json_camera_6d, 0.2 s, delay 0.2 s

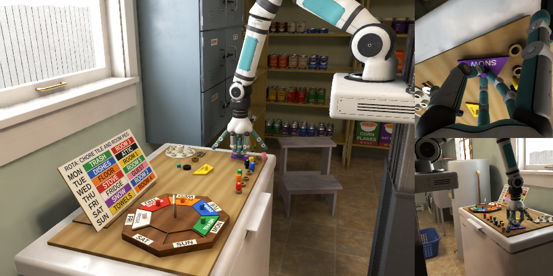R 129 58 1460, 1 95 32, -8 32 -94, 8, tips 0 -12 146, 105 -34 136, 7 10 147, -7 9 147, -105 -34 136. Base. Camera 568, -1 -95 -32
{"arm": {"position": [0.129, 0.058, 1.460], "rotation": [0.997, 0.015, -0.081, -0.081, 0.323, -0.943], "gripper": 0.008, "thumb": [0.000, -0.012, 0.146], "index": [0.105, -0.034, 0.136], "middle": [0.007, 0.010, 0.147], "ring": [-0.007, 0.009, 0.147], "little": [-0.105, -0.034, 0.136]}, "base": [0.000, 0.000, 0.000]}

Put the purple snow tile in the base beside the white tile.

{"arm": {"position": [0.109, 0.018, 1.405], "rotation": [0.980, 0.055, -0.194, -0.201, 0.320, -0.926], "gripper": 0.000, "thumb": [0.000, -0.001, 0.140], "index": [0.100, -0.032, 0.140], "middle": [0.001, 0.002, 0.142], "ring": [-0.001, 0.001, 0.142], "little": [-0.099, -0.032, 0.140]}, "base": [0.000, 0.000, 0.000]}
